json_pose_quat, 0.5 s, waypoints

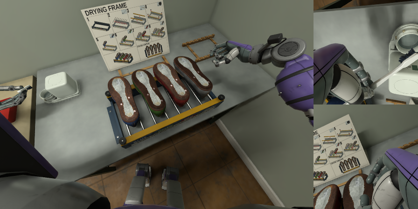R 544 -182 193, -13 81 -57, 99 12 -5, 13, tips 17 27 107, 17 67 108, 6 44 74, -10 40 66. L 327 558 166, 75 -62 -25, 46 21 86, 0, tips 15 -38 124, 22 -53 125, 4 -52 125, -12 -50 121. Base. Head 6 63. Camera 131 7 536, 45 5 -89, 10 -100 0
{"right": {"position": [0.544, -0.182, 0.193], "rotation": [0.361, -0.597, -0.655, -0.289], "gripper": 0.013, "thumb": [0.017, 0.027, 0.107], "index": [0.017, 0.067, 0.108], "middle": [0.006, 0.044, 0.074], "ring": [-0.010, 0.040, 0.066]}, "left": {"position": [0.327, 0.558, 0.166], "rotation": [0.601, 0.616, 0.495, 0.123], "gripper": 0.000, "thumb": [0.015, -0.038, 0.124], "index": [0.022, -0.053, 0.125], "middle": [0.004, -0.052, 0.125], "ring": [-0.012, -0.050, 0.121]}, "base": [0.000, 0.000, 0.000], "head": [0.100, 1.099]}

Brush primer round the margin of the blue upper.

{"right": {"position": [0.544, -0.182, 0.192]}, "left": {"position": [0.325, 0.559, 0.239], "rotation": [0.601, 0.616, 0.494, 0.122], "thumb": [0.015, -0.074, 0.104], "index": [0.019, -0.029, 0.112], "middle": [0.005, -0.046, 0.121], "ring": [-0.011, -0.045, 0.118]}, "head": [0.100, 1.098]}
